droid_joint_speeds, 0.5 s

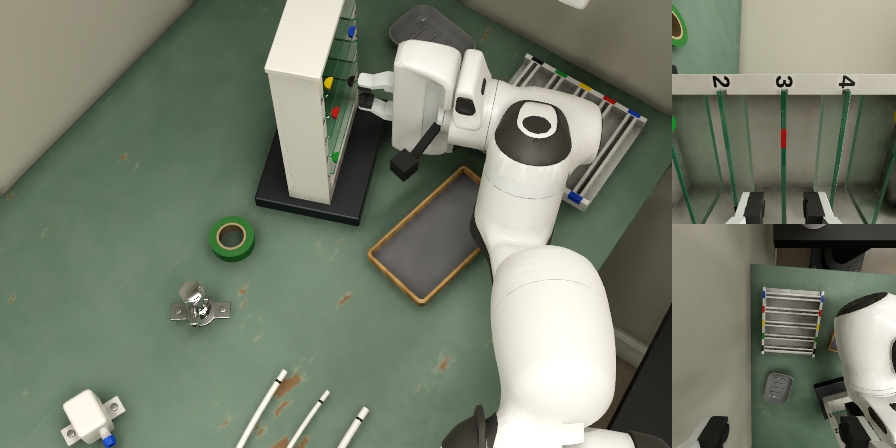R joints -12 -30 -2 133 -1 77 -13, 441 -457 325, 0 0 -100, 0 100 0, 80. L joints 59 59 2 56 -96 81 25, 627 -253 187, 95 32 0, 0 0 100, 28. Camera 275 304 1170, 26 -35 -90, -84 -54 -4

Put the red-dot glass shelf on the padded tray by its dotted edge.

[0.00, 0.00, 0.00, 0.00, 0.00, 0.00, 0.00, 0.00, -0.07, 0.08, -0.02, -0.14, -0.01, -0.09, -0.05, 0.65]
